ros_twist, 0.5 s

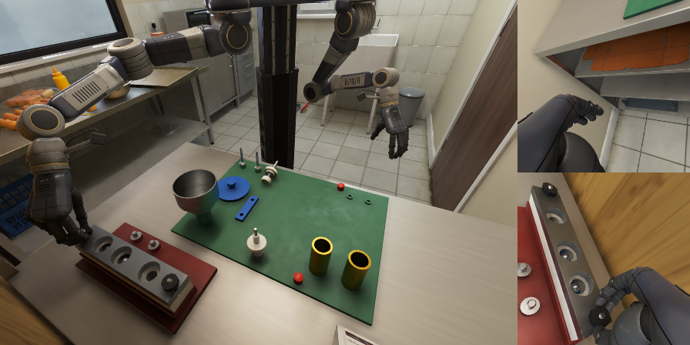R 474 -656 919, 0 0 -100, 100 -4 0, 19, tips 11 32 123, 24 67 125, 7 67 126, -9 40 63, -21 39 57. L 302 269 833, -9 0 -100, -100 0 9, 96, tips 15 12 123, 21 -106 124, 4 -106 125, -13 -107 122, -28 -104 102. Base. Camera 898 -341 1321, -76 17 -63, 26 96 -6

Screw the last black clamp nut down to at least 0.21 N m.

right_twist: {linear: {x: 0.001, y: 0.001, z: 0.000}, angular: {x: 0.00, y: 0.00, z: -0.98}}
right_gripper: {position: 0.003}
right_thumb: {thumb_x: 0.007, thumb_y: 0.000, thumb_z: -0.001}
right_index: {index_x: 0.000, index_y: 0.002, index_z: 0.001}
right_middle: {middle_x: -0.001, middle_y: -0.002, middle_z: -0.001}
right_ring: {ring_x: -0.001, ring_y: 0.001, ring_z: -0.009}
right_little: {little_x: 0.000, little_y: 0.001, little_z: -0.006}
left_twist: {linear: {x: 0.000, y: 0.000, z: 0.000}, angular: {x: 0.00, y: 0.00, z: 0.00}}
left_gripper: {position: 0.096}
left_thumb: {thumb_x: 0.000, thumb_y: 0.000, thumb_z: 0.000}
left_index: {index_x: 0.000, index_y: 0.000, index_z: 0.000}
left_middle: {middle_x: 0.000, middle_y: 0.000, middle_z: 0.000}
left_ring: {ring_x: 0.000, ring_y: 0.000, ring_z: 0.000}
left_little: {little_x: 0.000, little_y: 0.000, little_z: 0.000}
cmd_vel: {linear: {x: 0.000, y: 0.000}, angular: {z: 0.000}}
